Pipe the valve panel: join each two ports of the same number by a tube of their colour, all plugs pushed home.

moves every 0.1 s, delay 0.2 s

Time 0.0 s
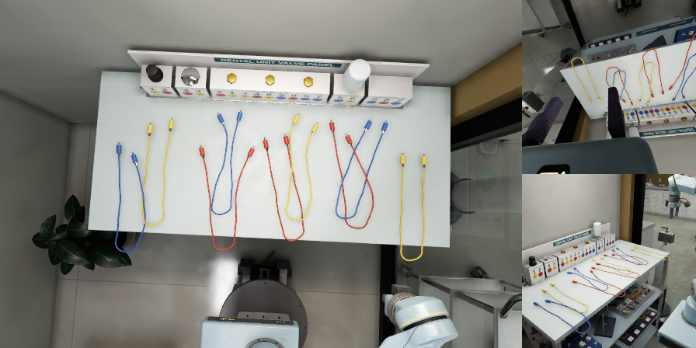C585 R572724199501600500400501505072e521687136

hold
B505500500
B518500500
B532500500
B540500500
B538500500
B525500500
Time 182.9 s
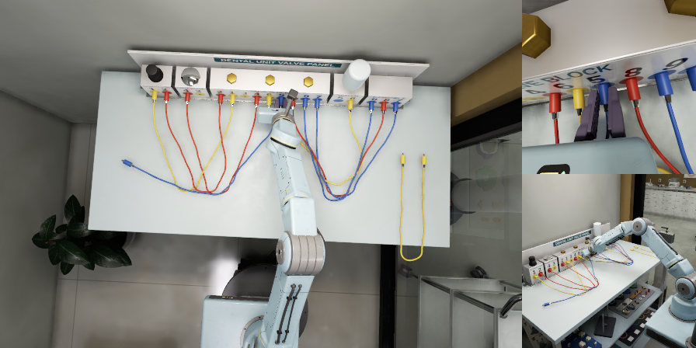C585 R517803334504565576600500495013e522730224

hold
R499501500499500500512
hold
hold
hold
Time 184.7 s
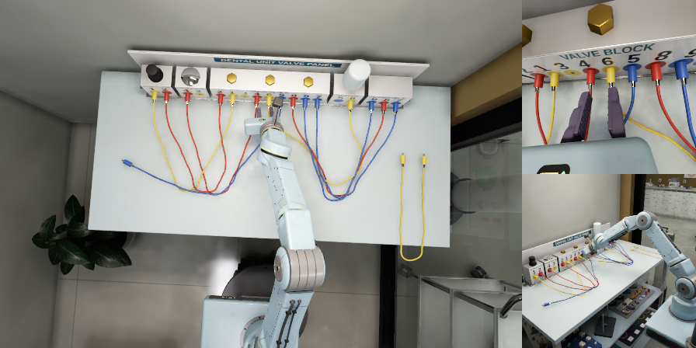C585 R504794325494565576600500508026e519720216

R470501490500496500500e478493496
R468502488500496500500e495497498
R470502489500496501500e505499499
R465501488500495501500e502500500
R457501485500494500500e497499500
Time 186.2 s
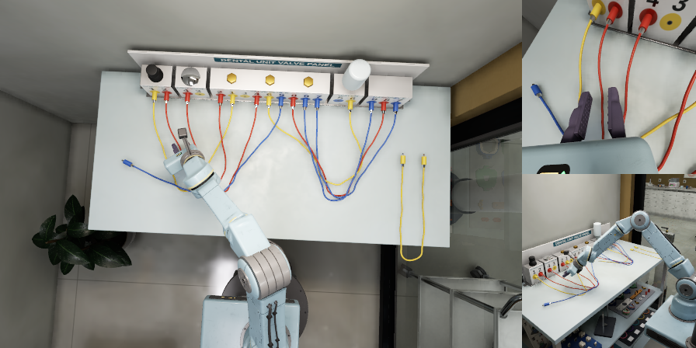C585 R437796301458565564584500555026e500717215

R456503484500482500500
R457505484500482500500
R462507485500485500500
R467510487500487500500
R473510489500490500500
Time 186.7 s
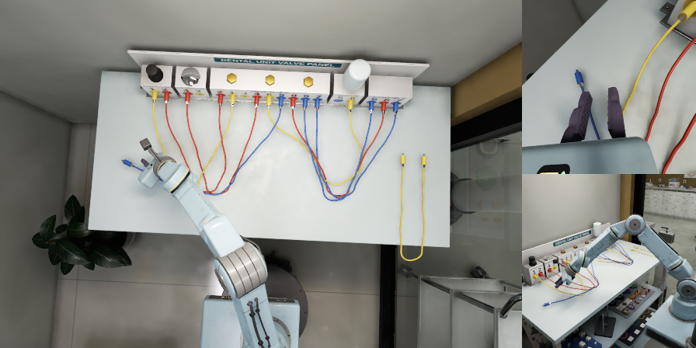C585 R411798291439564546561500580026e487719216

R482509493500494500500
R490507496500497500500
R496504499
R499502500500499501500
hold
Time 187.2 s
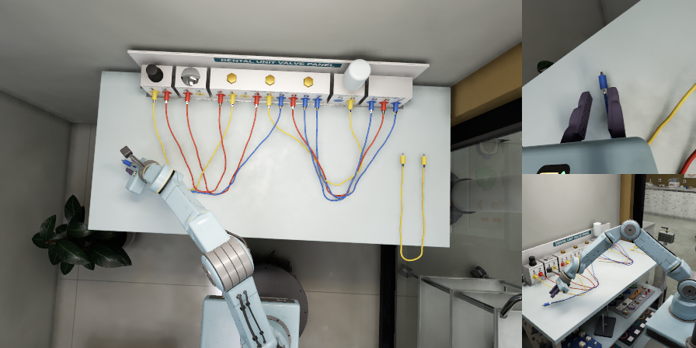C585 R399803286433565536547500588026e480724218

R500500500500500500500
hold
hold
R498504502
R493508503
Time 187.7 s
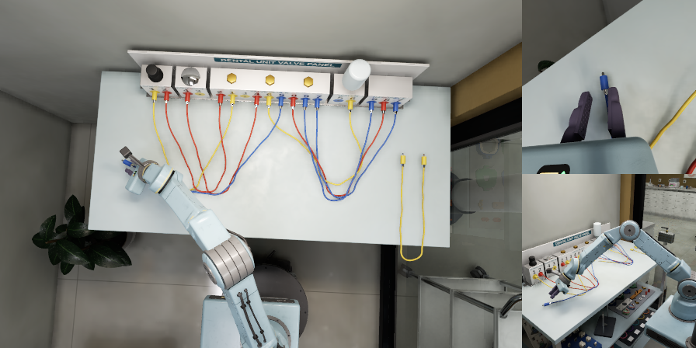C585 R398803286432564536546500589026e481725219

R489514504500499500500
R487517505
R489518505500499500500
R492515503
R496510501
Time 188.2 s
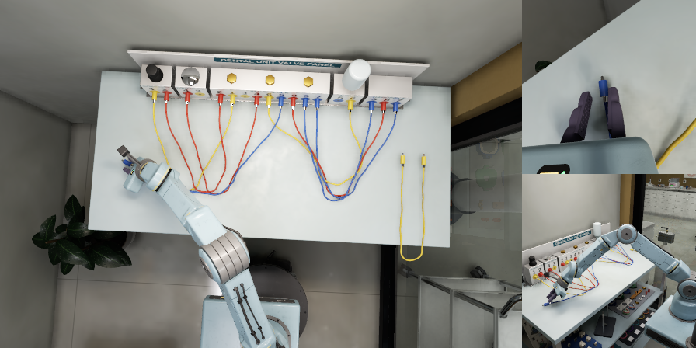C585 R394809288432564535546500589026e478730222

R499506500
R500503499
R500501499
R499500499
R499500500500500500475
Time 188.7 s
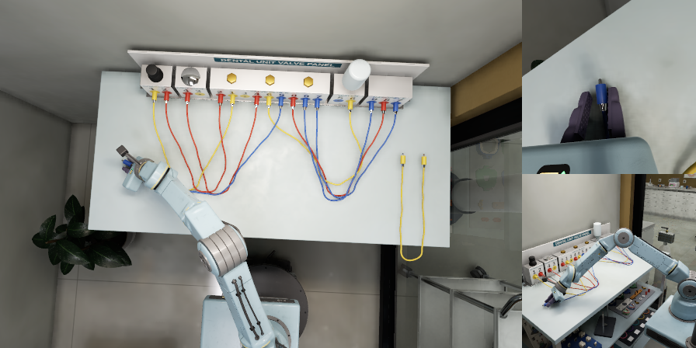C585 R392814289432564535545500589026e477735224

R500500500
hold
hold
hold
hold
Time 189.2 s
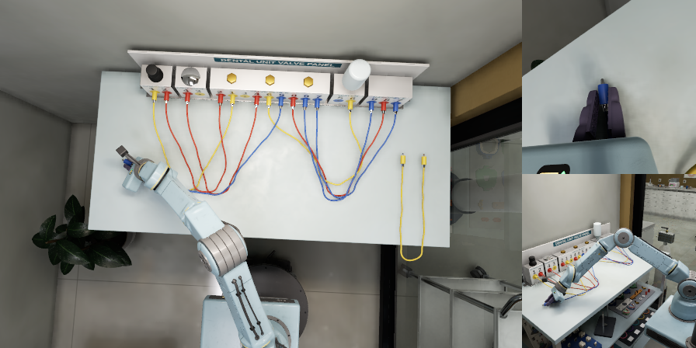C585 R392814288432564535545500589014e477735224

hold
hold
R500496500
R502491500500501500500
R506482501500502500500
R510472502500504500500
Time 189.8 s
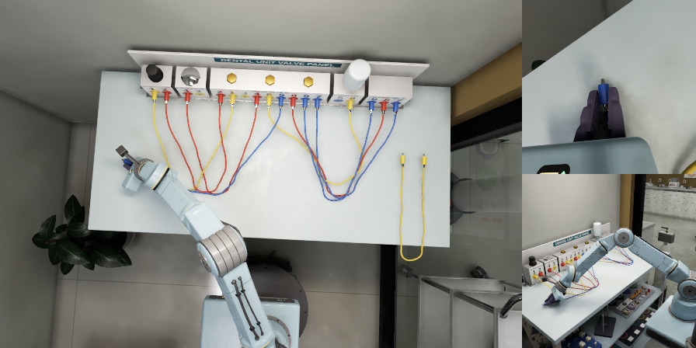C585 R392813288432564535545500589014e476734224

R516465503500506500500
R522465504500507500500
R531467507500508500500
R538472507500509500500
R544477508500509500500
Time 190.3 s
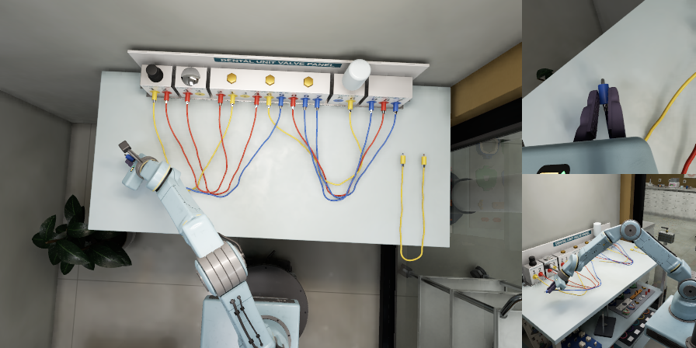C585 R403795291436564543555500583014e479719213

R548480510500509499500
R550481510500509499500
R548481509500509500500
R551483510500509500500
R551487509500509500500
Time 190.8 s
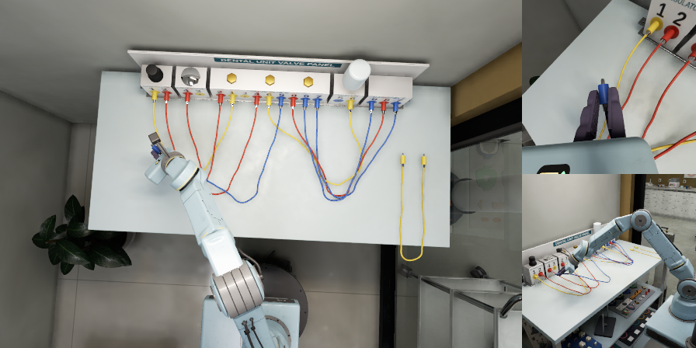C585 R429783295444564553569500573014e489709205

R551492509500509500500
R552496510500509500500
R553499510500509500500
R554500510500510500500e524498498
R553500510500510500500
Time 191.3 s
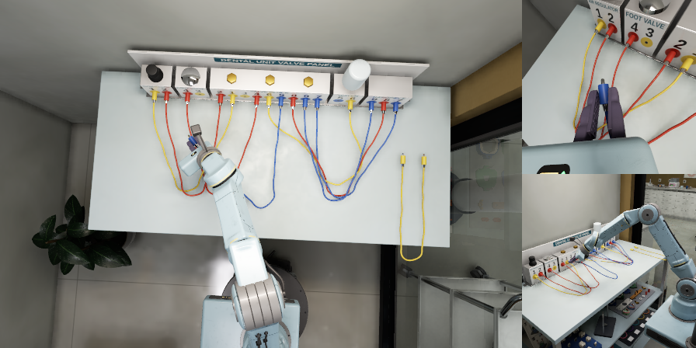C585 R454779300453564561579500561014e498705202

R554500510500509500500
R553500510500509500500
R555500510500509500500
R553500510500509500500
R553500510500509500500
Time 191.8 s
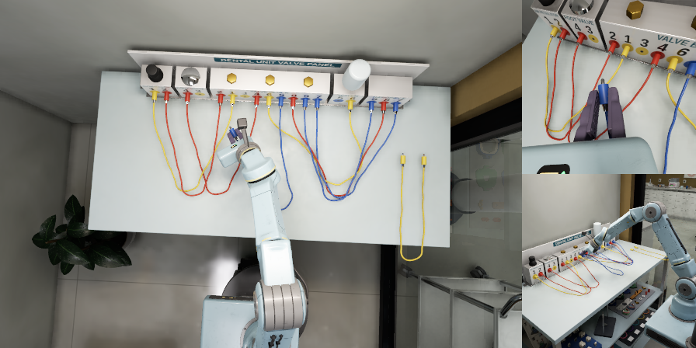C585 R484779306464564568589500546014e509704201

R553500509500509500500
R554500509500510500500
R553500510500510500500
R552502509500509500500
R551507509501509499500
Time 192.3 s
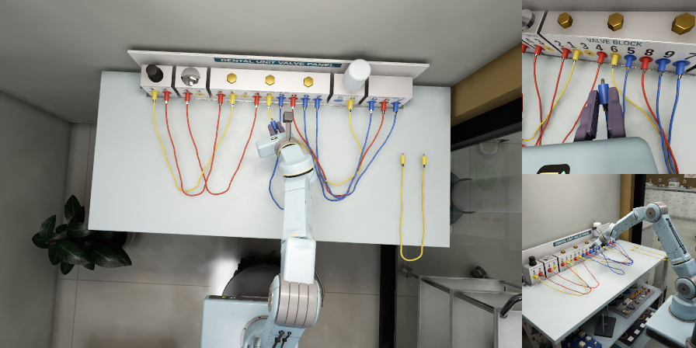C585 R514779311477564573595500530014e517706202

R551512509501509499500
R548517509500509500500
R548520509500509500500
R547523508500509500500e524520512
R545525508500509500500
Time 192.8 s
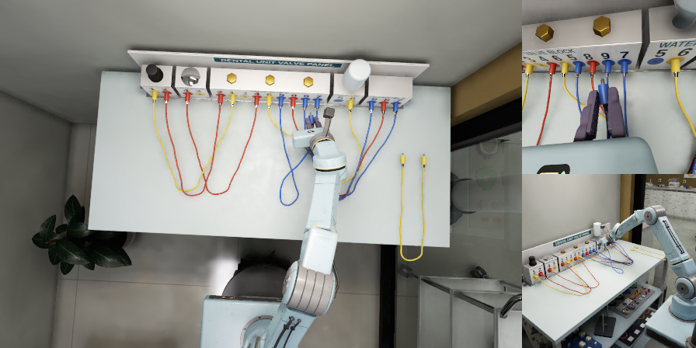C585 R541785316490564576599500513014e525712207

R538526510500508500500
R526525511500507500500
R515523512500506500500
R507518513501504500500
R502511512
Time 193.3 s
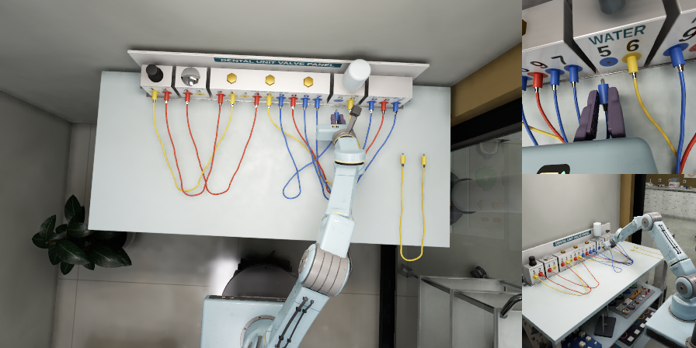C585 R561799321501564577600500498014e535724215

R501505508
R500500505
R499500503
R500500501
hold
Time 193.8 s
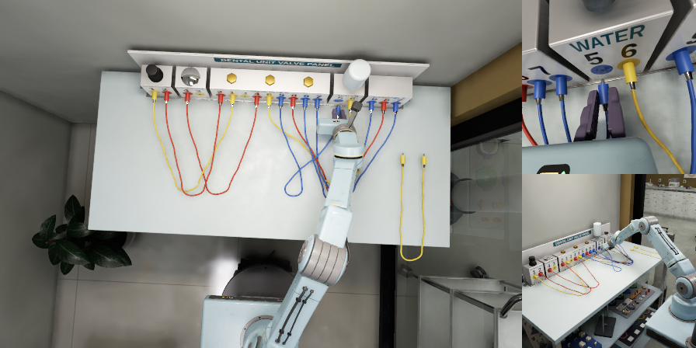C585 R562803326503563577600500496014e535730219

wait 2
R500500501
R501500503499501500500
R501501504
R500500505
R501500506
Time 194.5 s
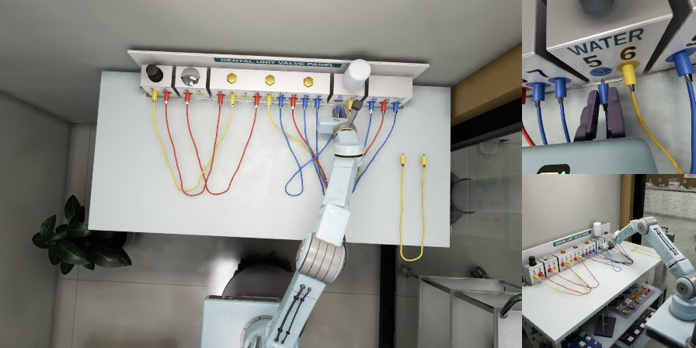C585 R562803327504564577600500495014e533732221

R500500508
R499500509
R499500508501500499500
R499500511
R499500512502500500500
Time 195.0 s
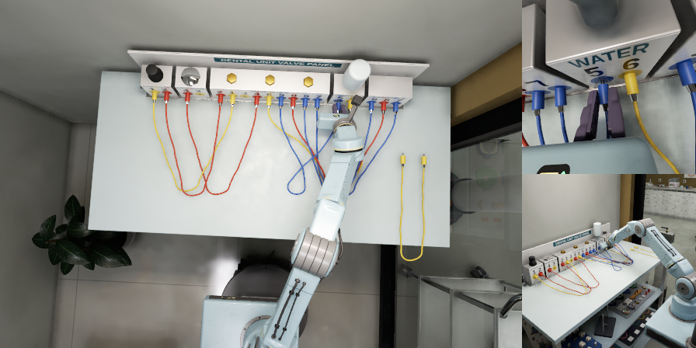C585 R563803330504564577600500495014e531734223

R499500513
R499500513502501500500
hold
hold
R499501508
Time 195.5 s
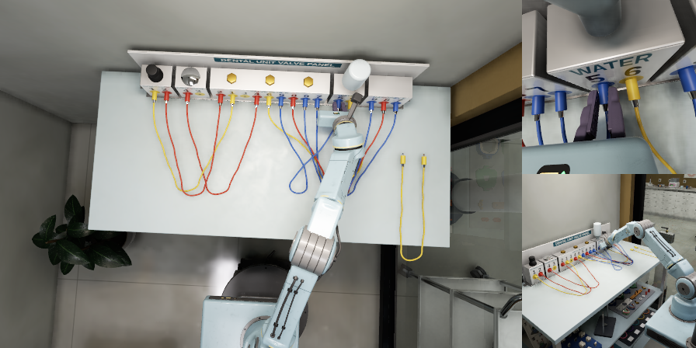C585 R563803332504564577600500495014e530736225

R500501504501501500500
R501501501500500500500
R501501499
R501501499
hold
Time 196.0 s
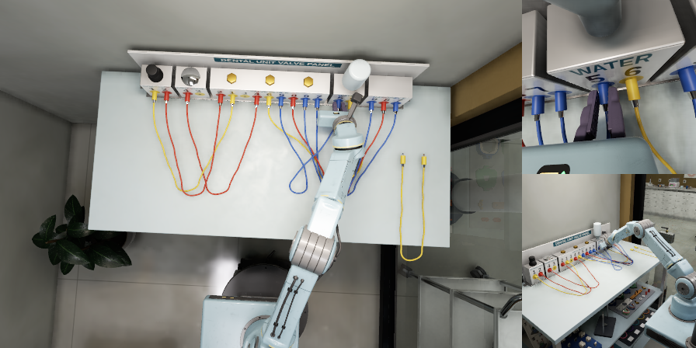C585 R563803332504564577600499495014e531735224

hold
R501501499499501500511
hold
R500500499500500500500
hold
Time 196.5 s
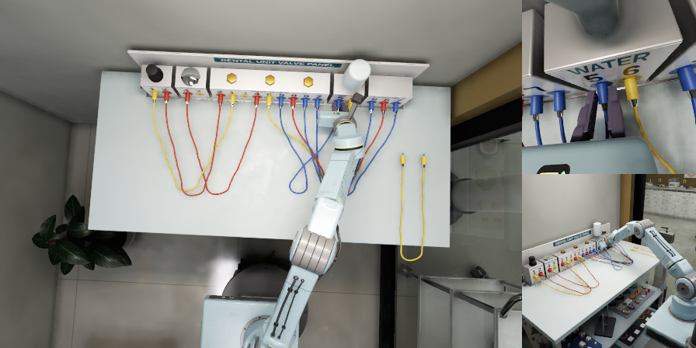C585 R563803331505565576600499494021e531735225

hold
hold
R500497500
R501494498
R502488494
R505483489
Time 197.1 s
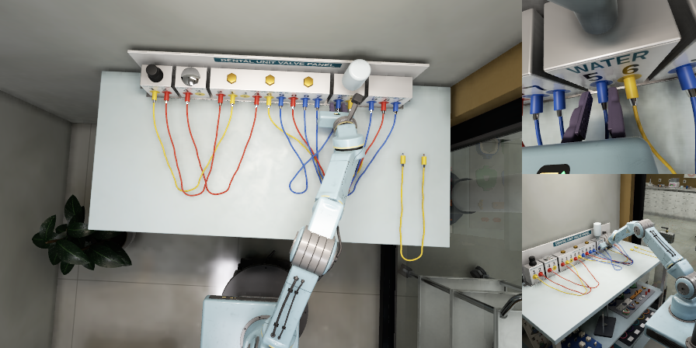C585 R563803331504564576600500495025e531735224

R511483483
R518486477
R527493472
R534498468
R538502467
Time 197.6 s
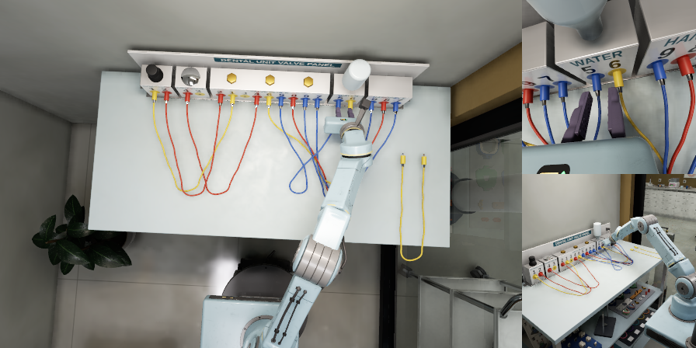C585 R568795324505564576600499495025e533727218

R539503467500499501500
R539503467
R540503467
R539503467
R539503467
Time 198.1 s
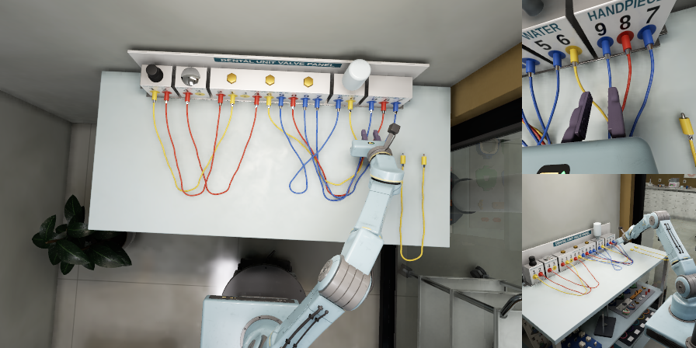C585 R588796306503564576600500495025e548723207

R537505469
R535508471
R530510476
R525511479
R518510484
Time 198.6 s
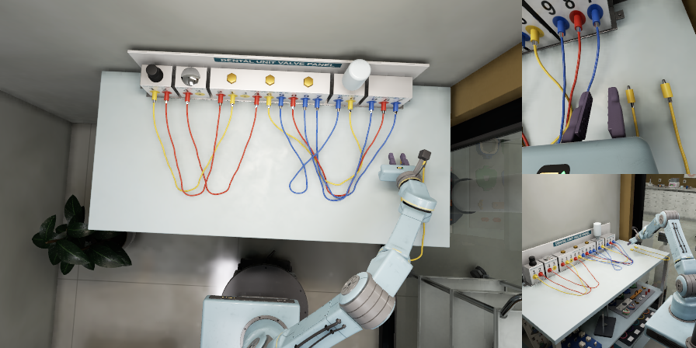C585 R609798289503565576600500495025e560723197

R512509490
R506506496
R503503498
R500501500
hold
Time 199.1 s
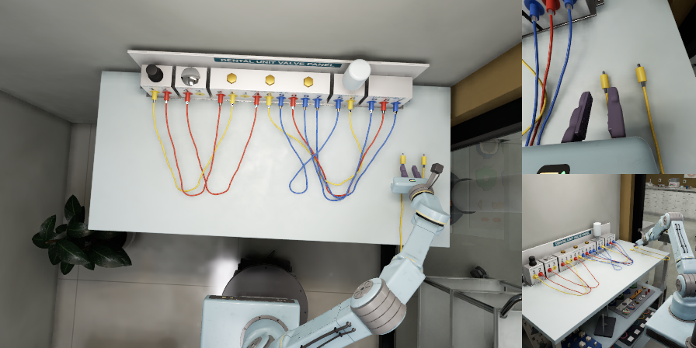C585 R618803281503565576600500495025e566726194

hold
hold
R500503503
R500507508500499500500
R499513513
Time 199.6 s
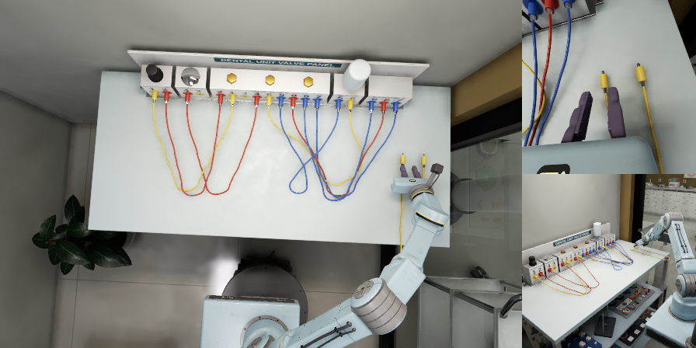C585 R618804281503565576600500495025e566727194

R499518516501499499500
R499518513
R500515508
R499510504
R499506502
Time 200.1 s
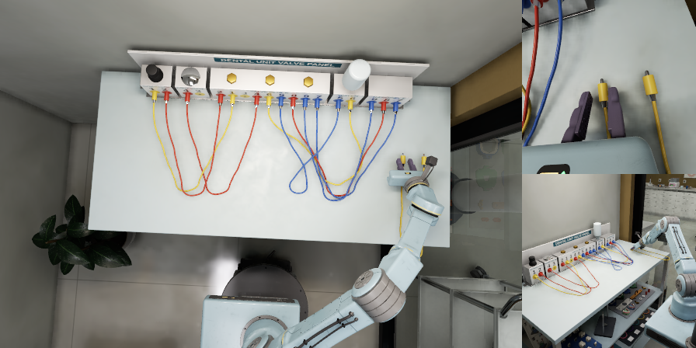C585 R617812288503564577600500497025e568733199

R499503501
hold
hold
R500500499500500500475
hold
R500500500
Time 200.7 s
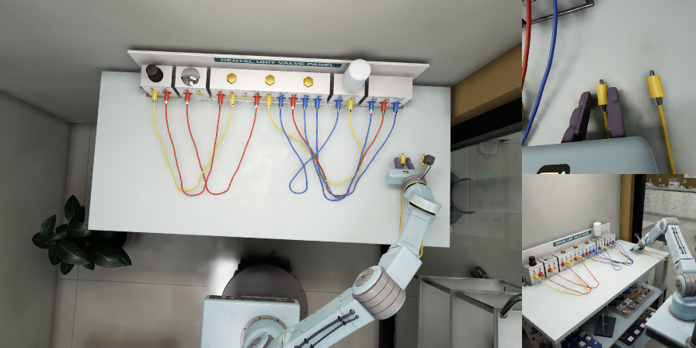C585 R617814289503564577600500497025e569736200

hold
hold
hold
hold
hold
hold
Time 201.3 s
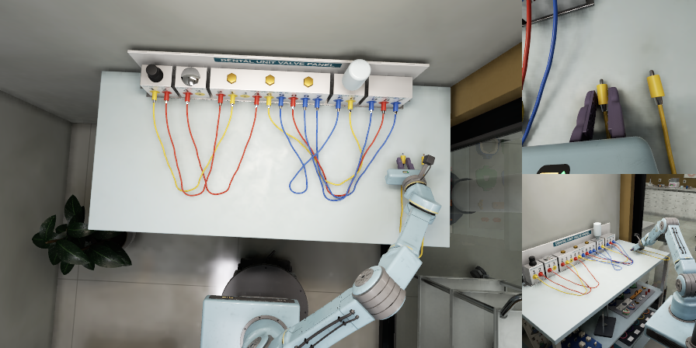C585 R617814289503564577600499497015e569736200

hold
hold
hold
R499496500
R498491500
R495481501
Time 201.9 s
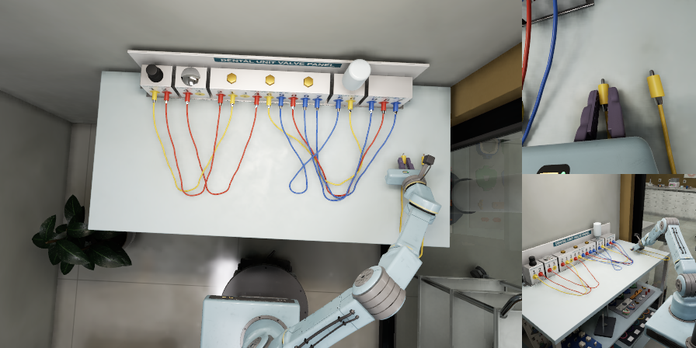C585 R617813289503564577600500497013e569735200

R491471503499500498500
R484463505499500496500e480474496
R479463506499500495500
R472466507500500494500
R464469510500501492500
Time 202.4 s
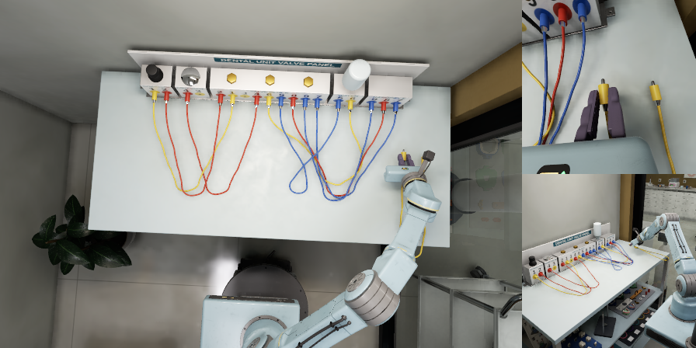C585 R611800290505564576600496497013e563727199

R459472511499501491500
R456475511499500491500
R455478512499500490500
R455481512499500490500
R452486513499500491500
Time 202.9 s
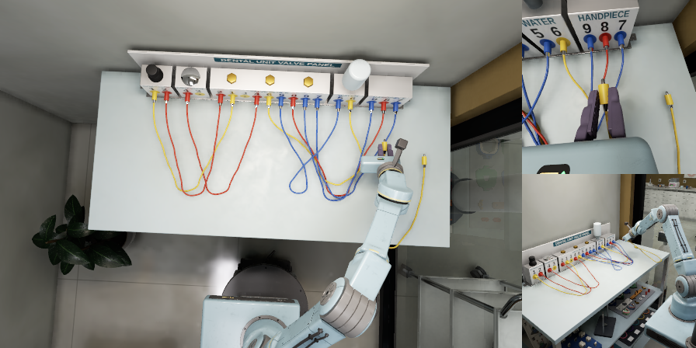C585 R590784296516563576598480497013e545713197

R450492513499501492500
R450497514499501494500
R451499514499500495500
R454500512
R460500510
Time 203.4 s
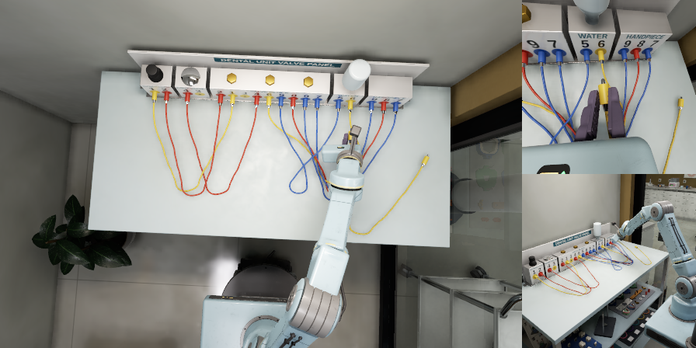C585 R564779303526561575594465496013e527706198

R462501510500501500500
R460501511500501501500
R459500511500500502500e455506509
R457500511500500503500e456508507
R452500513500501505500e453511507
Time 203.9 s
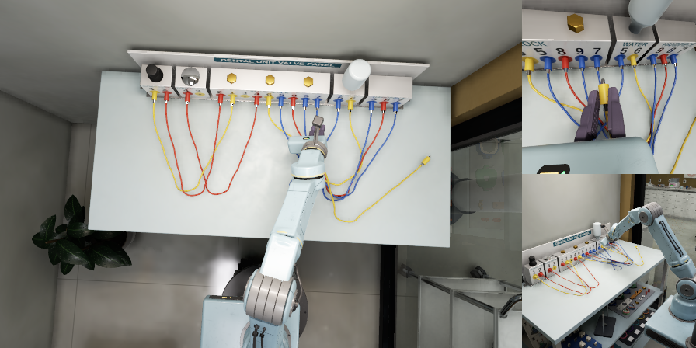C585 R539778310526561575594465496013e500707205

R448503514500501507500e454514507
R448506513500500508500
R451512513500500509500
R453518512500501510500
R455524512500501510500
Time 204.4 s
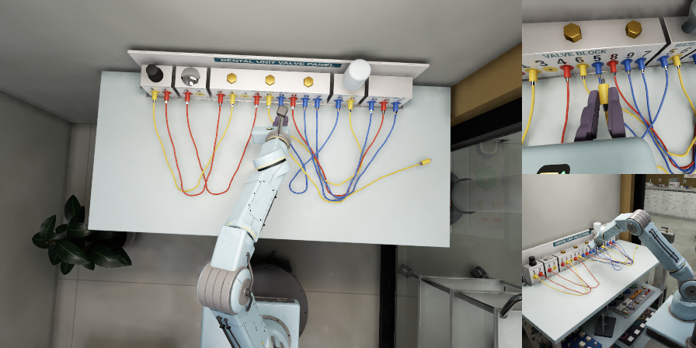C585 R514780316519564574597476496013e480713207

R457527512500500509500
R462530513501500509500
R471530513501500508500
R483526513500500506500
R492521514500500505500
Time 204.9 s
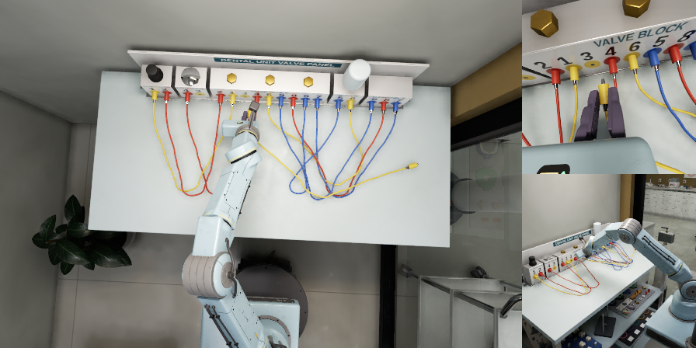C585 R491795323509566575600494494013e471722213

R497514513
R501507510500500502500
R500501506
R501500503
R500499502
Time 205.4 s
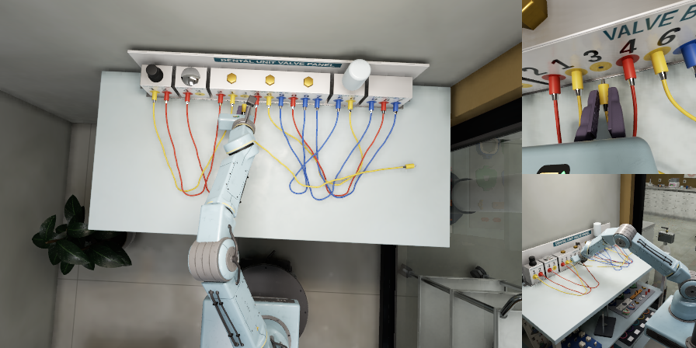C585 R488803329504567574600500494013e472730220

hold
hold
hold
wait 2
R500500501501500500500
R500501503502499499500
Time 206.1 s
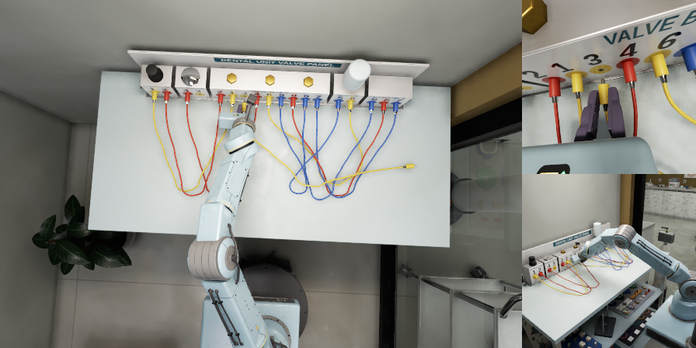C585 R488803330504567574600500494013e472731220

R501501505502498499500
R500500506502498500500
R500500507502499500500
R500500507
R501500508501500500500
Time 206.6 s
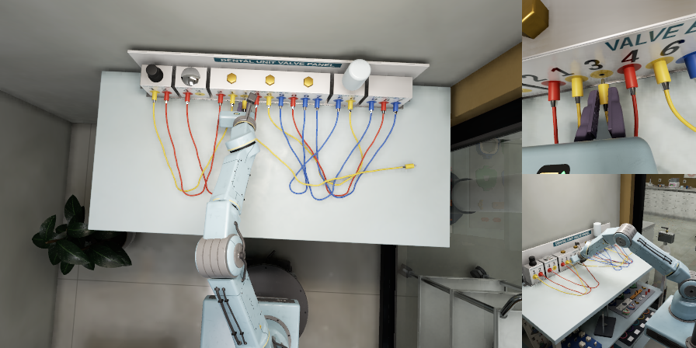C585 R488803332503564577600500496013e476730221

R501500508
R502499511502500499500
R502500512
R502500513502501500500
R502500514
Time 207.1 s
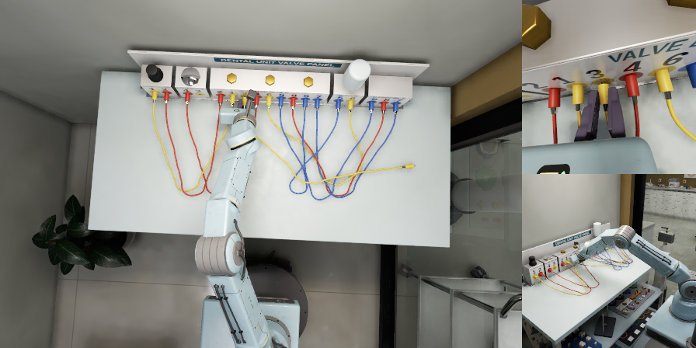C585 R488803334503563577600499497013e475733223

hold
hold
R501500507
R501500504501501500500
R500500501500500500500
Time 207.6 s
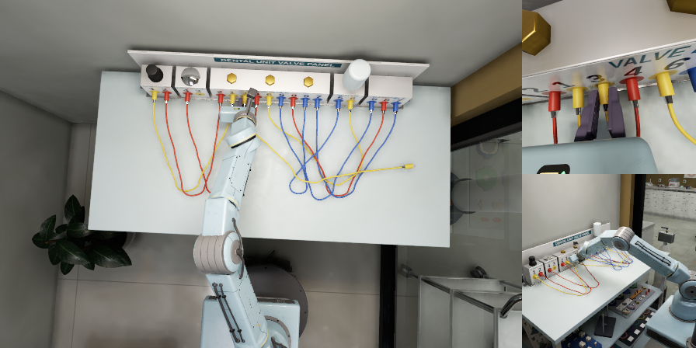C585 R488803335503564577600500497013e475735224

R500501499
R500501499500500500500
hold
hold
R500501499499500500512
hold
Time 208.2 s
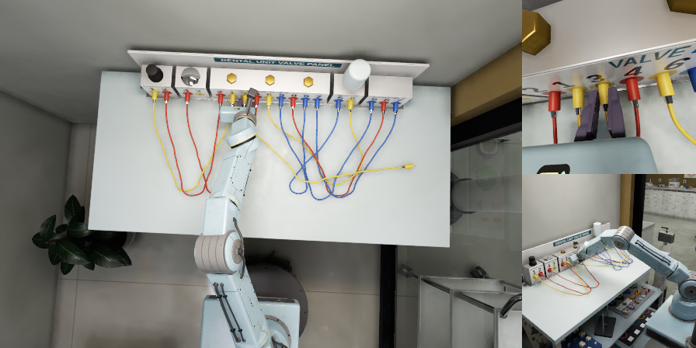C585 R488803335503563577600500497013e475734223

hold
R499500499500500500500
hold
hold
R499497499
